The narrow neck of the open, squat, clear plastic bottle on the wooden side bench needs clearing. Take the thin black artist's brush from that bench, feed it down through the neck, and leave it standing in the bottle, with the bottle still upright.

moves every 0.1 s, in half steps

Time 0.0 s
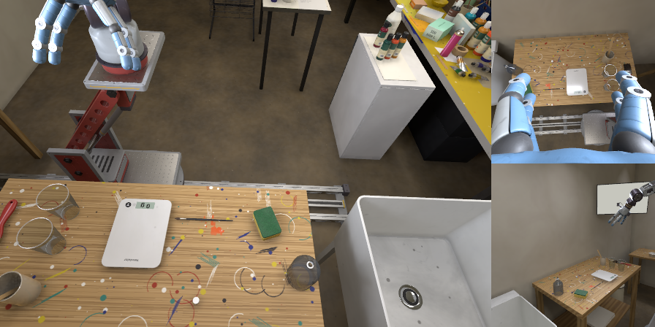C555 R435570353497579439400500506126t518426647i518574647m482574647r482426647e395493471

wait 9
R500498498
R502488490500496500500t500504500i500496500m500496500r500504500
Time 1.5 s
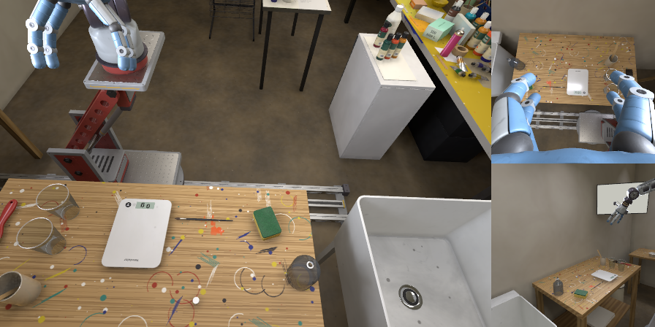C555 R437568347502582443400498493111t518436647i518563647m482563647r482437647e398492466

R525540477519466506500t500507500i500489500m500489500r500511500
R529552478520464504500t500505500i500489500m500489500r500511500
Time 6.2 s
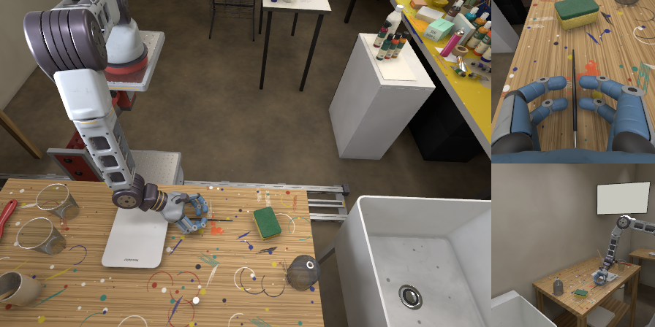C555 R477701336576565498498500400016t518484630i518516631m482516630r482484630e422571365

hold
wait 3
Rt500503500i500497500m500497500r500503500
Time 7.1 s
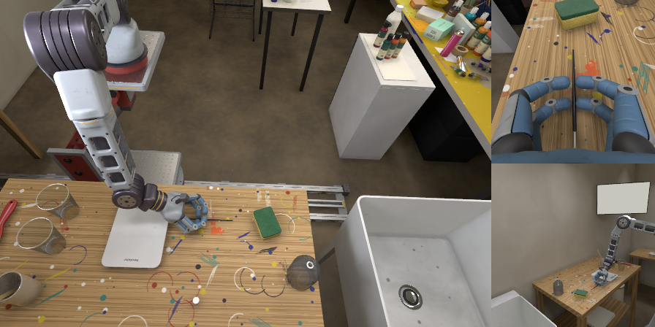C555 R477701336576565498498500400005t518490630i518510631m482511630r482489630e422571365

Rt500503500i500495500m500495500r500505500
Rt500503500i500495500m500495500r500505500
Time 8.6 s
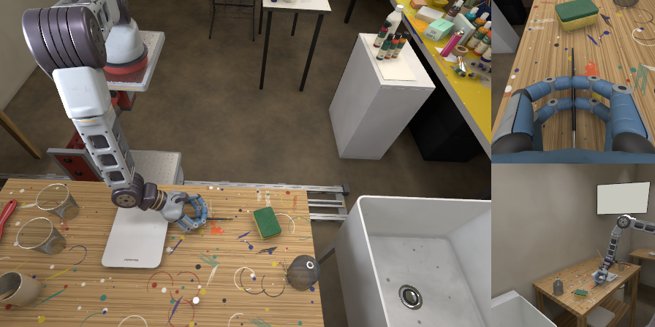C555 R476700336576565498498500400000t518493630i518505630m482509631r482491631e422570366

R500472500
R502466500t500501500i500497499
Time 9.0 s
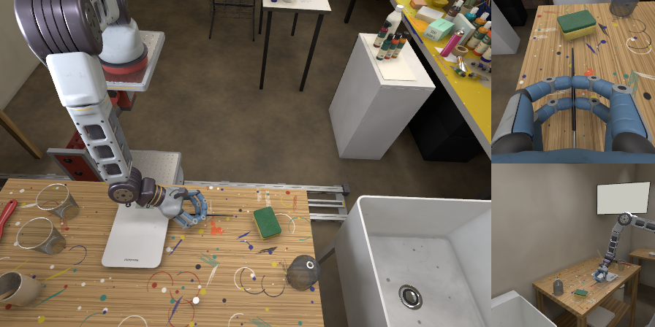C555 R477694336576565498498500400000t518492630i518505631m482509631r482491631e422564368

R500482500i500498498
hold
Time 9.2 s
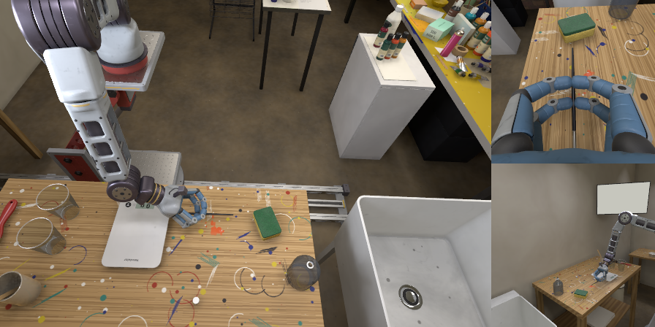C555 R477692336576565498498500400000t518492630i518505631m482509631r482491631e421562368

R500498500
hold
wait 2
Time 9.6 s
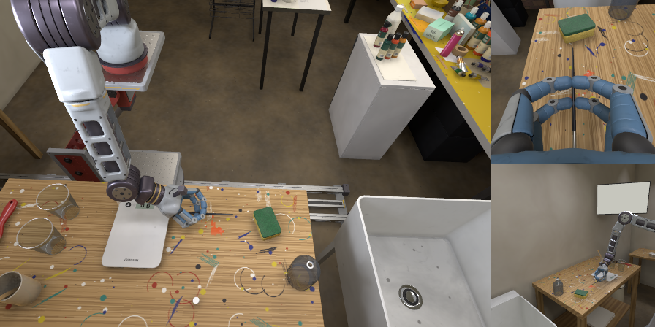C555 R477691336576565498498500400000t518492630i518505630m482509631r482491631e421562368

R501482494495494505500
R504462489488488510500
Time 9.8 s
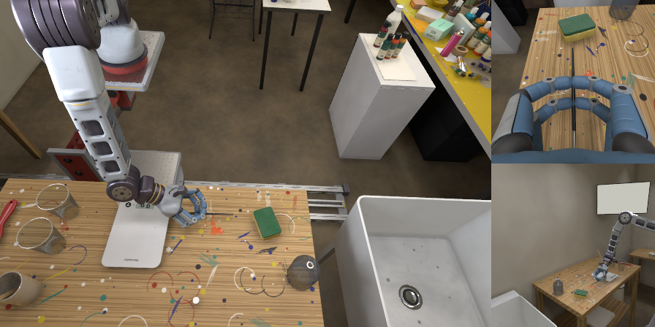C555 R477690336575566499500498400000t518492630i518505630m482509631r482491631e422560369

R508444483481484514500
R513434478478480518500
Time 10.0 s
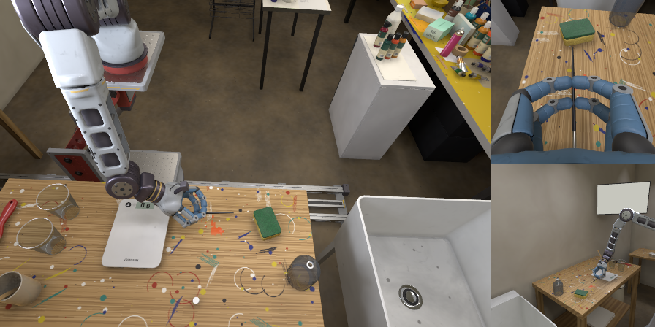C555 R477684334572569498506491401000t518492630i518505630m482509631r482491631e423554372

R524424472473474523500
R534418464470472526500
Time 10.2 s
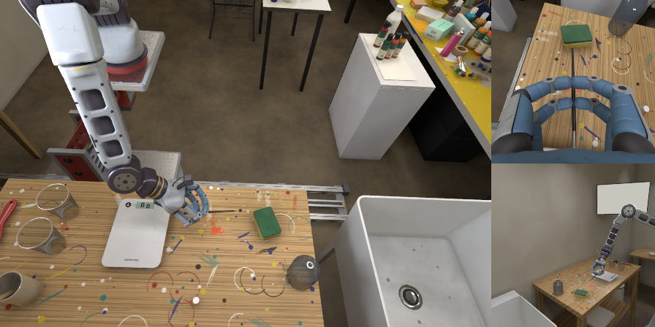C555 R479676331566575498516482403000t518492630i518505630m482509631r482491631e425547376

R541418460468470526500
R548422457468470526500
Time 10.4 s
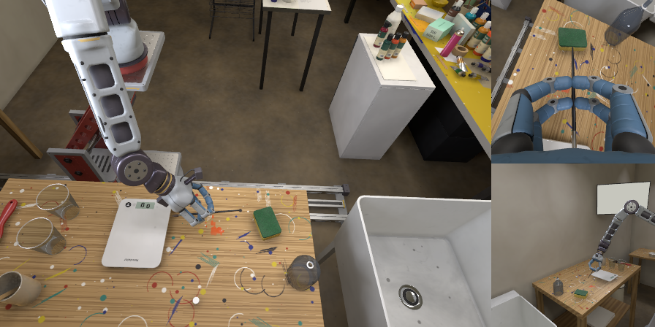C555 R482669328561579496526476407000t518492630i518505630m482509631r482491631e428540382

R556428457468472526500
R562432456468472526500
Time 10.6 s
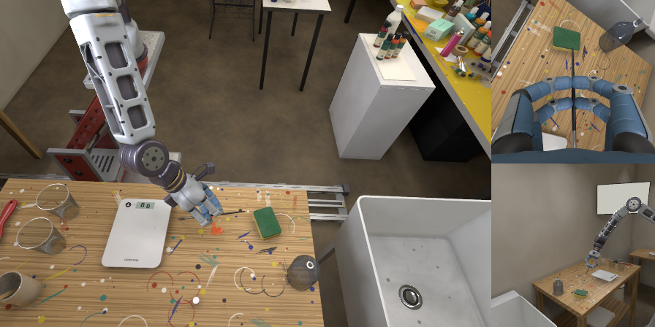C555 R489659322551585491542466416000t518492630i518505630m482509631r482491631e432536386

R567440455468470526500
R571444456466470526500
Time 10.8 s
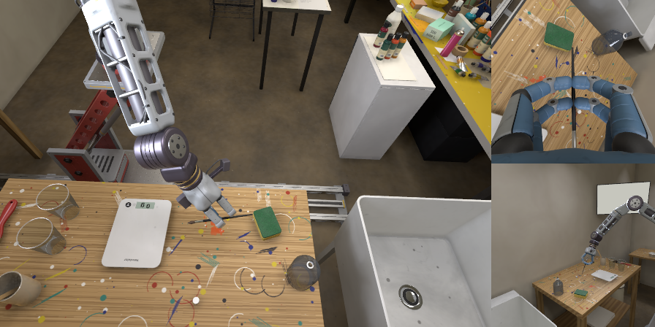C555 R496652317544589486554461425000t518492630i518505630m482509631r482491631e437535389

R573450456466472526500
R574456458468472528500
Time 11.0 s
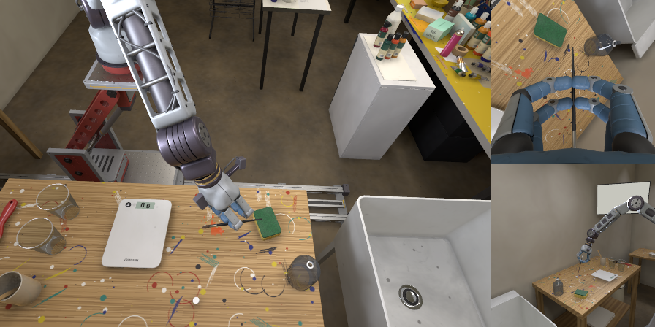C555 R504647312537590479566458437000t518492630i518505630m482509631r482491631e442536391

R578464461468470528500
R579468464466470526500
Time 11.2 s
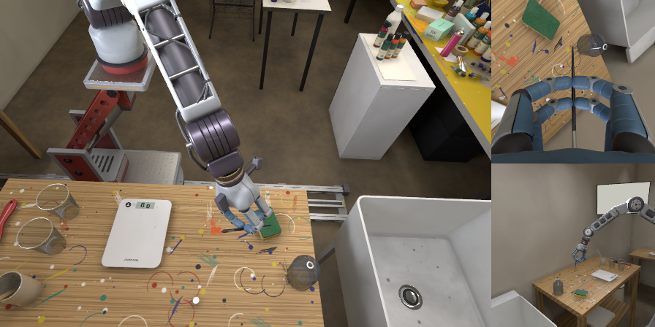C555 R512643307530591472577459450000t518492630i518505630m482509631r482491631e447539393

R577476465466470526500
R576482467468470526500
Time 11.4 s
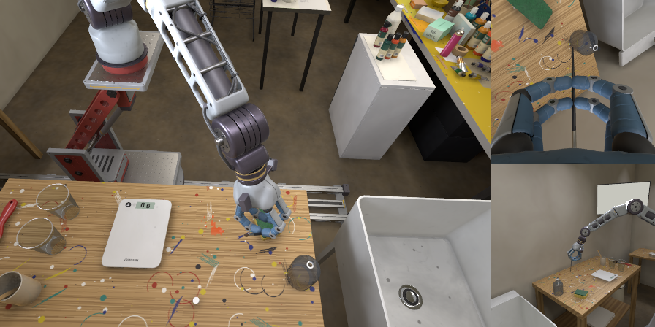C555 R521640303525590464585462464000t518492630i518505630m482509631r482491631e453543393

R576488471468472526500
R572494476466472526500
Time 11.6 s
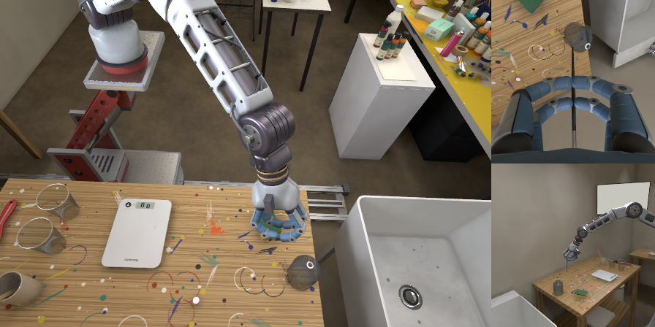C555 R529638299520587456592468478000t518492630i518505630m482509631r482491631e459549394

R572502480466470526500
R566510485466470526500
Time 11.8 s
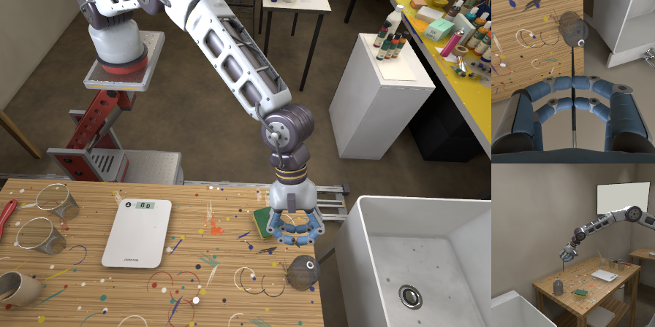C555 R537638297517583447597475492000t518492630i518505630m482509631r482491631e465555395

R555514489468474524500
R546514495473476521500
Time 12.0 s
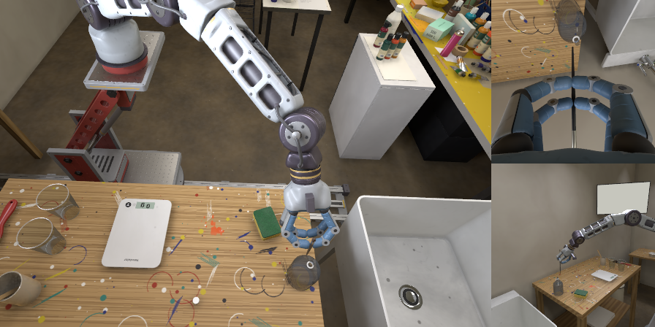C555 R542639296516579441598482502000t518492630i518505630m482509631r482491631e469561396

R535516497478480516500
R526516501483484513500
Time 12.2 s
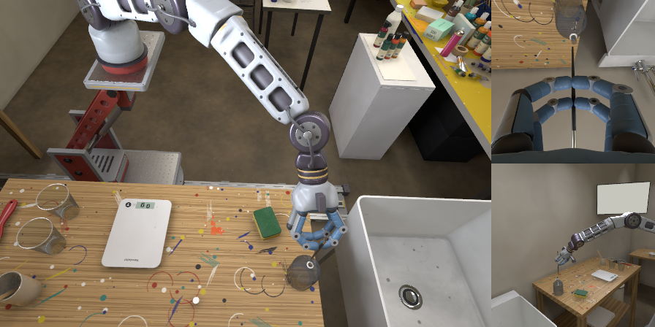C555 R547641295515574434599492514000t518492630i518505630m482509631r482491631e472564397

R516514501488490510500
R510508502491494506500
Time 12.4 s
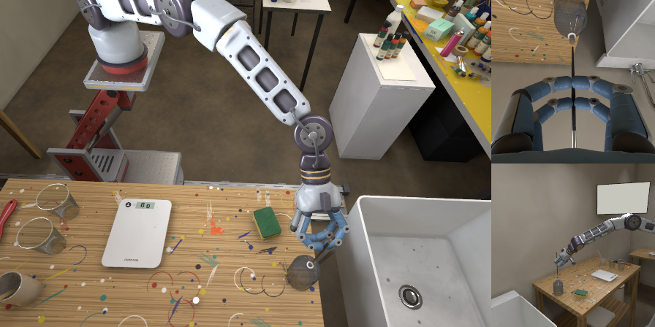C555 R549642295515572432598496518000t518492630i518505630m482509631r482491631e473566398

hold
R502502500
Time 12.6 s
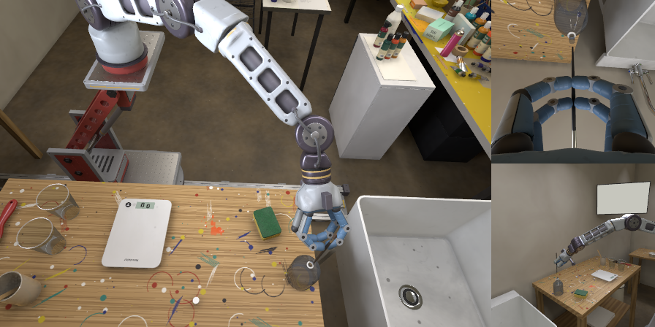C555 R550642295515570430598498519000t518492630i518505630m482509631r482491631e474567398

hold
hold
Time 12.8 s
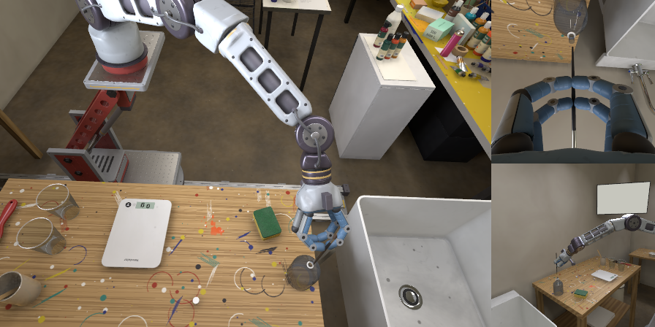C555 R550643295515570430598498519000t518492630i518505630m482509631r482491631e474567398

hold
R500504502502500502500
R502510502503500505500
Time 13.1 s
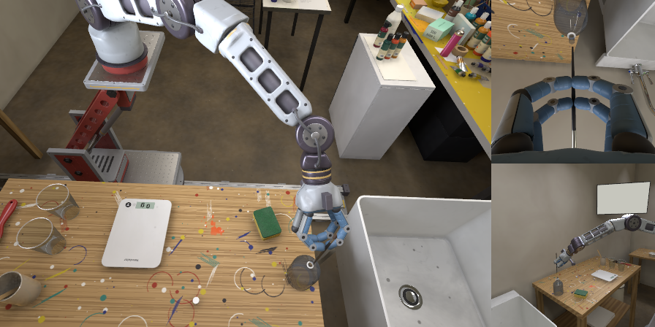C555 R550643295515570431598499519000t518492630i518505630m482509631r482491631e474567398

R502510502
R500508500
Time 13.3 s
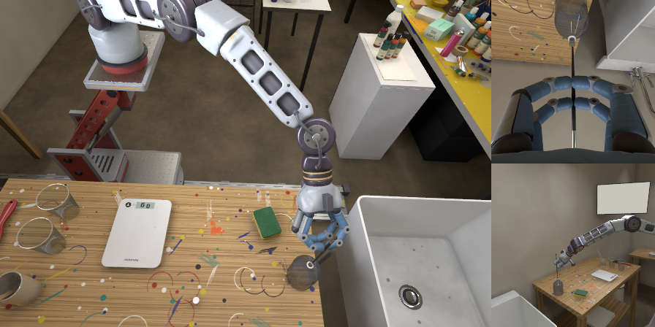C555 R550644295514571431598500519000t518492630i518505630m482509631r482491631e474569398

R500502500500500502500
hold
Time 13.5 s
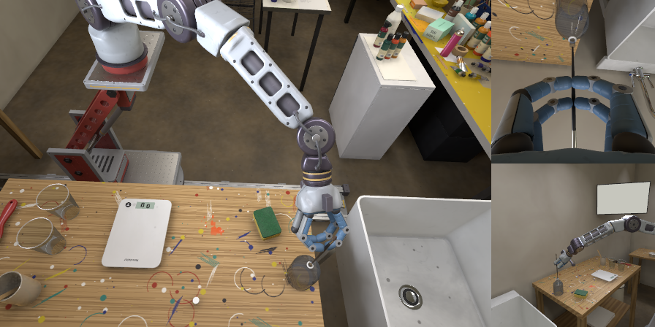C555 R550645295513571431598500519000t518492630i518505630m482509631r482491631e475569398

hold
hold
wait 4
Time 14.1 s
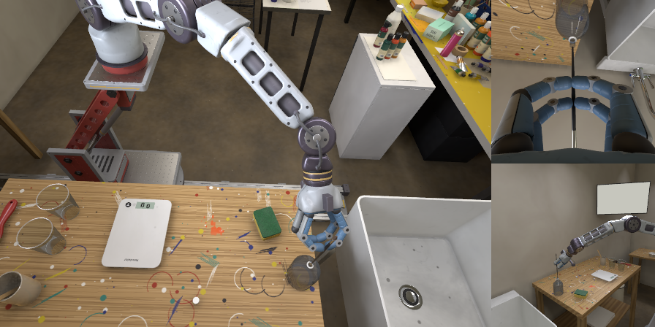C555 R550645295513571431598501519000t518492630i518505630m482509631r482491631e475569398

R500502500
R500504500
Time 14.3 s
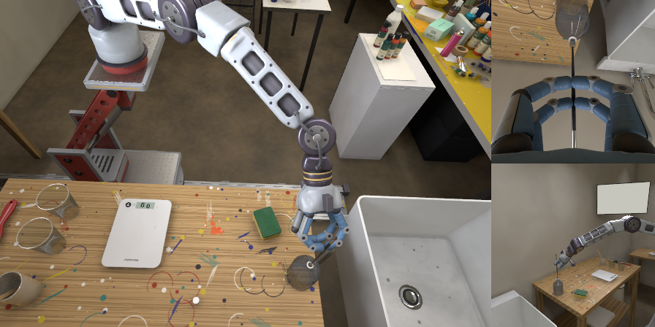C555 R550645295513571431598501519000t518492630i518505630m482509631r482491631e475569398

R500506500
R500508500
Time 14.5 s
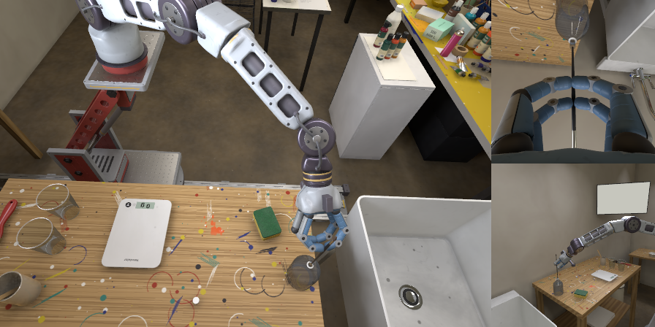C555 R550646295513571431598501519000t518492630i518505630m482509631r482491631e475570398

R500510500
hold
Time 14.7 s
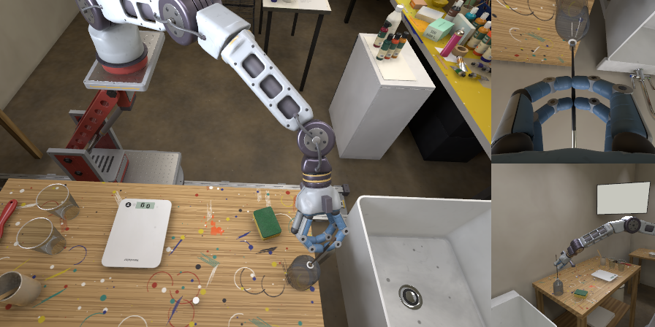C555 R550647295513571431598501519000t518492630i518505630m482509631r482491631e475570398

hold
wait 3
R500510502
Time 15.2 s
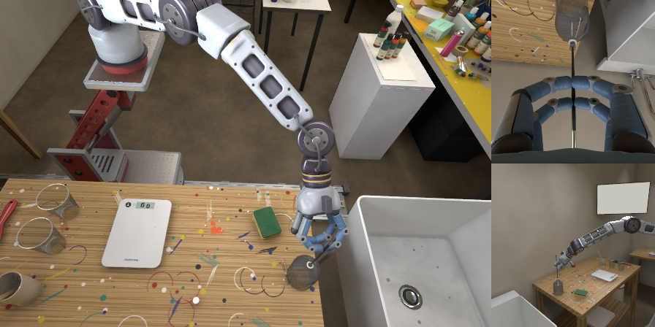C555 R550647295513571431598501519000t518492630i518505630m482509631r482491631e475570398

R500520502
R500528500
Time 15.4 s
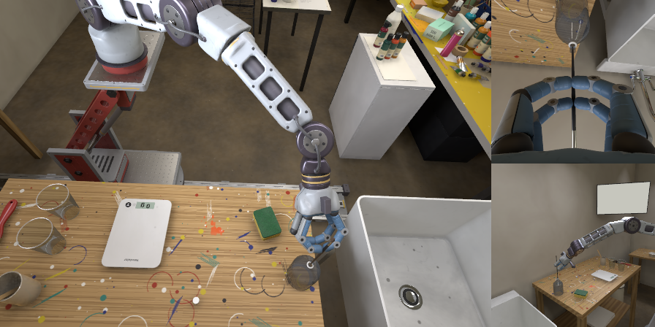C555 R550649296513571431598501519000t518492630i518505630m482509631r482491631e475571397

R500532500
R500536500
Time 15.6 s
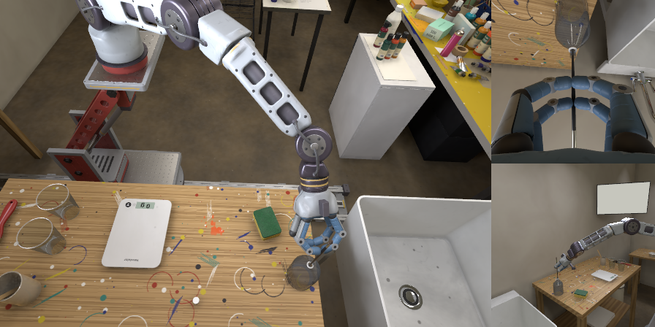C555 R550652295513571431598501519000t518492630i518505630m482509631r482491631e476574397

R500538500
R500536500
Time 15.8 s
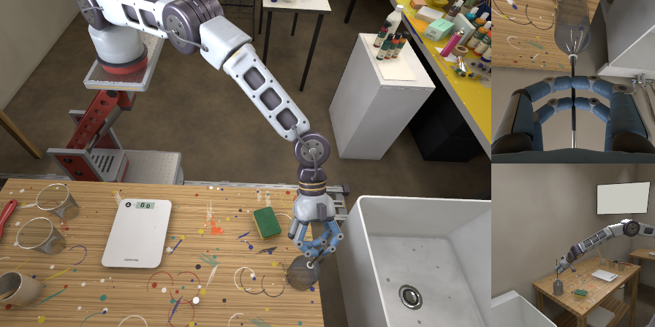C555 R550657296513571431598501519000t518492630i518505630m482509631r482491631e476576397

R500530500
R500524500
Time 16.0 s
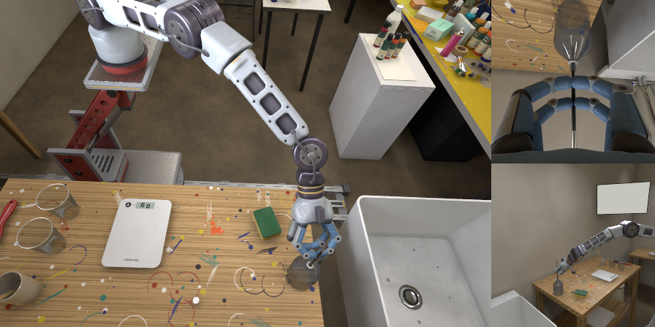C555 R550660296513571431598501519000t518492630i518505630m482509631r482491631e476578396

R500520500
R500514500
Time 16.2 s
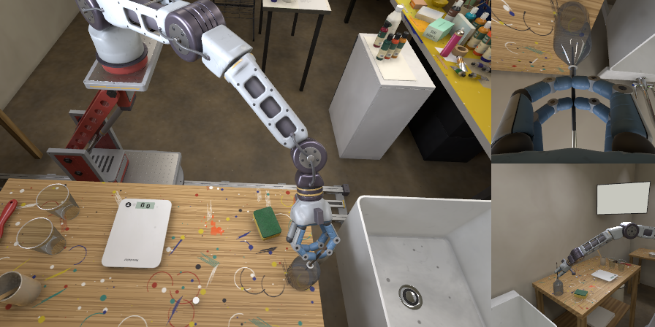C555 R550662295513571431598501519000t518492630i518505630m482509631r482491631e477580396

R500512500
R500510500
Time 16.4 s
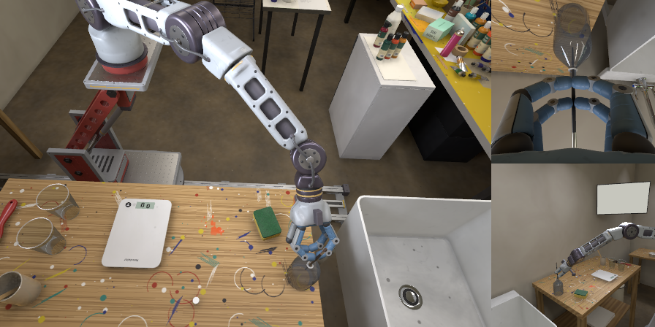C555 R550663295513571431598501519000t518492630i518505630m482509631r482491631e477581396

hold
R500504500
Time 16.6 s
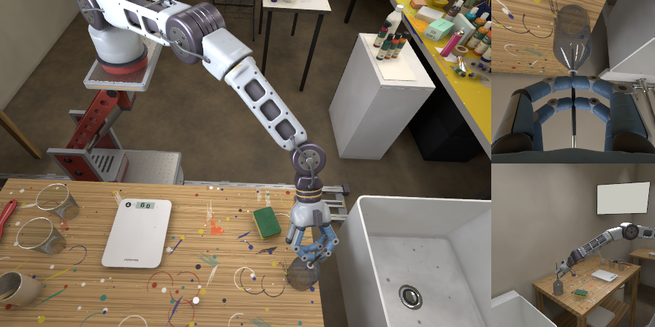C555 R550664295513571431598501519000t518492630i518505630m482509631r482491631e477581396

hold
hold
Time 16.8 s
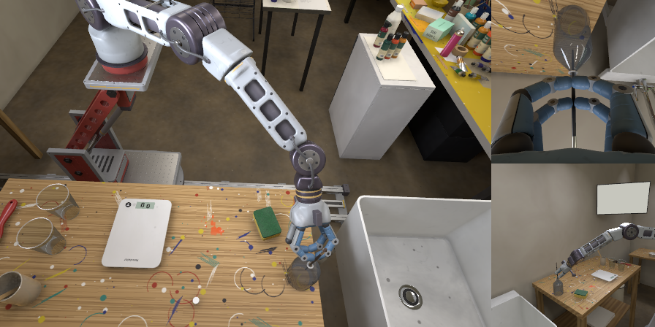C555 R550664295513571431598501519000t518492630i518505630m482509631r482491631e477581396

hold
hold
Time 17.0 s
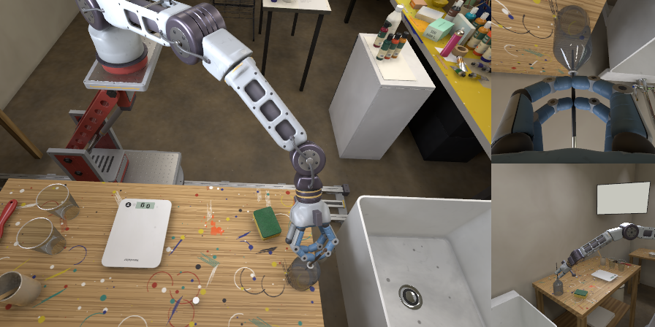C555 R550664295513571431598501519000t518492630i518505630m482509631r482491631e477581396

hold
hold
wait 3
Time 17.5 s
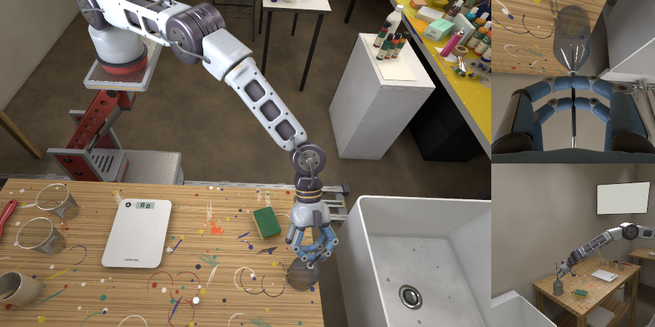C555 R550664295513571431598501519000t518492630i518505630m482509631r482491631e477581396

Rt500498500i500501499m500498498r500502498
Rt500489503i500512501m500509500r500491500
Rt500480502i500523501m500519500r500481500
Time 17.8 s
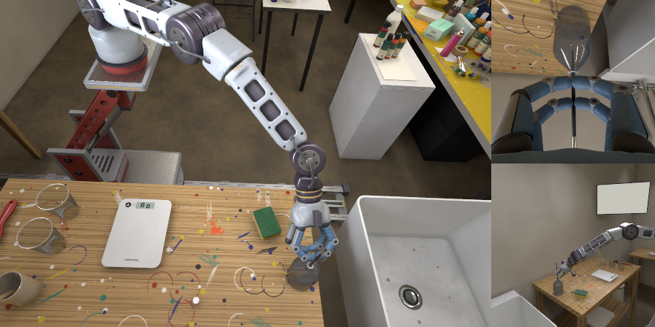C555 R550664295513571431598501519002t518489630i518507630m482509630r482491630e477581396

Rt500479500i500524501m500522500r500478500
Rm500516500
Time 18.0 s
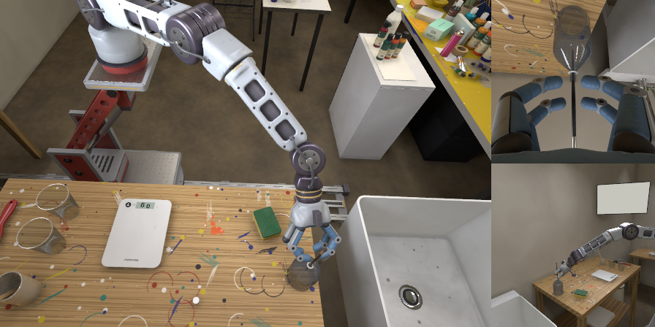C555 R550664295513571431598501519024t518478632i518519631m482519631r482481631e477581396

R500502500t500494499
hold
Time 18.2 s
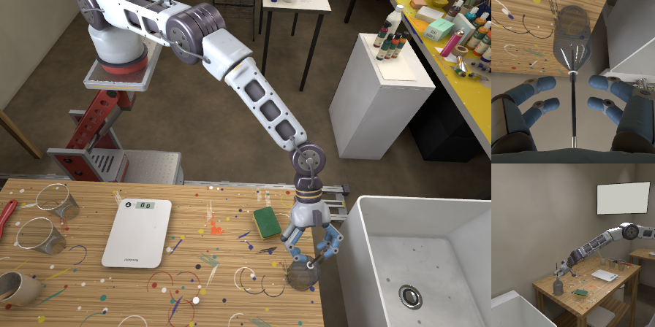C555 R550664295513571431598501519045t518469631i518530631m482530631r482470631e477582396

hold
hold
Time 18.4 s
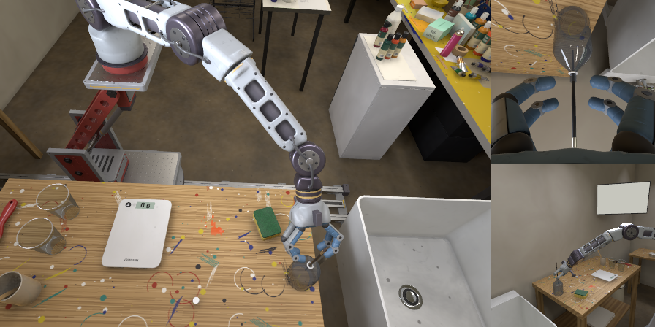C555 R550664295513571431598501519046t518469631i518531631m482531631r482469631e477582396

hold
R500498502
R498498508
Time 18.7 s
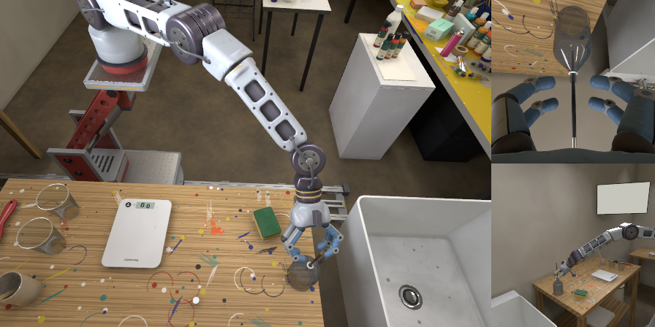C555 R550664296513571431598501519046t518469631i518531631m482531631r482469631e477581396

R496494518
R494490529
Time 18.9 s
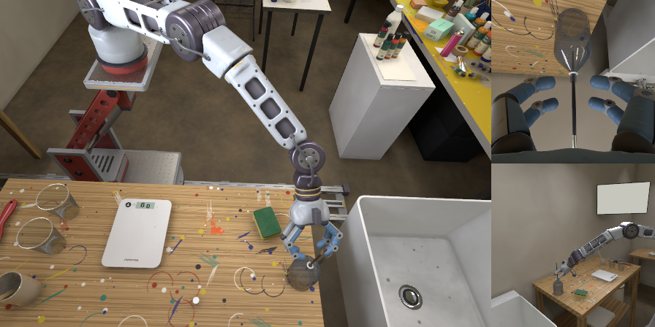C555 R550664297513571431598501519046t518469631i518531631m482531631r482469631e477579397

R491482543
R489476553
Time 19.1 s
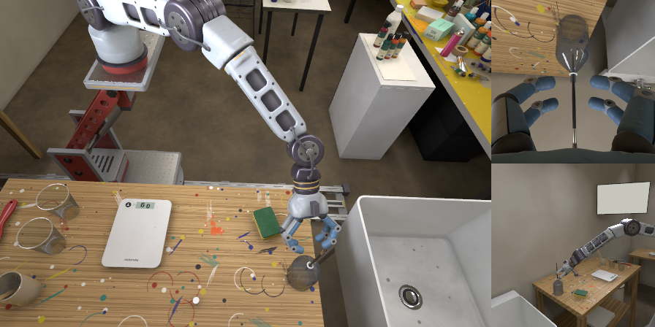C555 R549662302513571431598501519046t518469631i518531631m482531631r482469631e477573399

R488466559
R487458563
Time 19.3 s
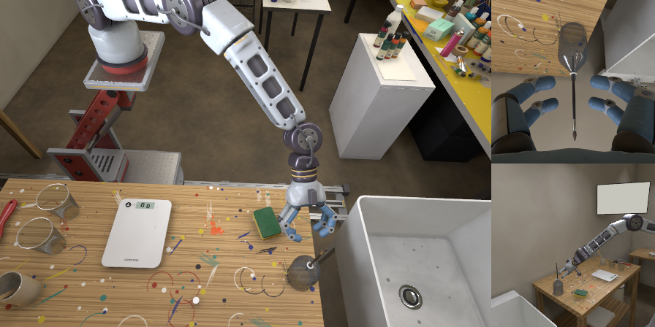C555 R547658308513571431598500519046t518469631i518531631m482531631r482469631e476564402

R488454559
R488458547
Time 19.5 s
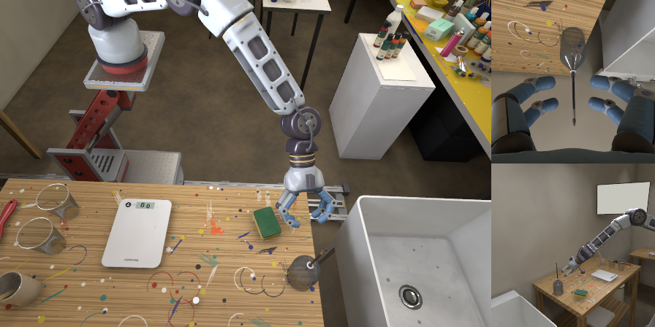C555 R546653315514571431598500519046t518469631i518531631m482531631r482469631e475556406

R492464537
R494470527
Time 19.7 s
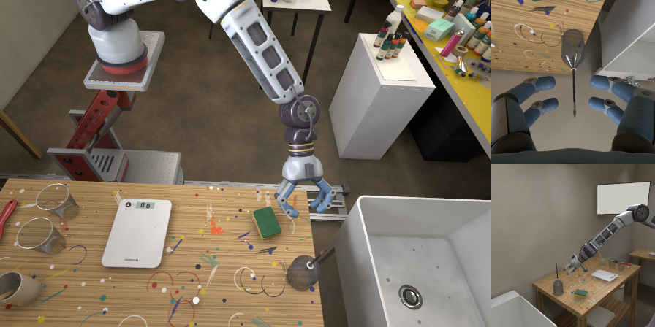C555 R545649319513571431598500519046t518469631i518531631m482531631r482469631e474551409

R497482516
R499492506
